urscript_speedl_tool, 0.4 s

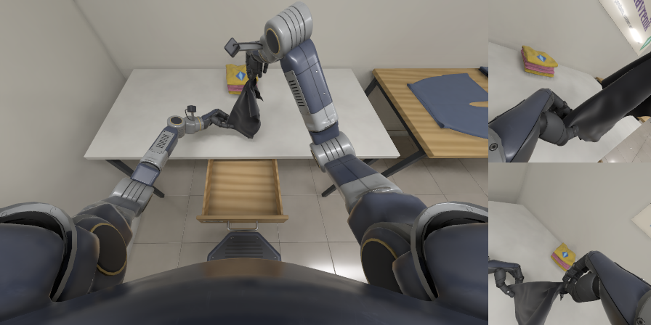R 26 322 509, -6 98 20, -25 -21 95, 0, tips 16 44 123, 21 55 126, 5 53 125, -13 47 122, -27 49 109. L -56 554 523, 91 40 -13, -14 1 -99, 5, tips 15 -31 124, 21 -52 126, 4 -52 125, -12 -52 122, -28 -91 109. Base. Head 0 60. Camera 1496, 0 87 50, 100 0 0

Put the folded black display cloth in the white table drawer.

speedl(in_tool([0.000, 0.000, 0.000, 0.00, 0.00, 0.00]), a=5) # right
rq_move(253) # right
set_thumb([0.000, 0.000, 0.000]) # right
set_index([0.000, 0.000, 0.000]) # right
set_middle([0.000, 0.000, 0.000]) # right
set_ring([0.000, 0.000, 0.000]) # right
set_little([0.000, 0.000, 0.000]) # right
speedl(in_tool([0.000, 0.000, 0.000, 0.00, 0.00, 0.00]), a=5) # left
rq_move(255) # left
set_thumb([0.000, -0.013, 0.000]) # left
set_index([0.000, 0.006, -0.002]) # left
set_middle([0.000, 0.006, 0.000]) # left
set_ring([0.000, 0.007, -0.002]) # left
set_little([0.000, 0.000, 0.000]) # left
set_base([0.000, 0.000, 0.000])
set_head([0.00, 0.00])
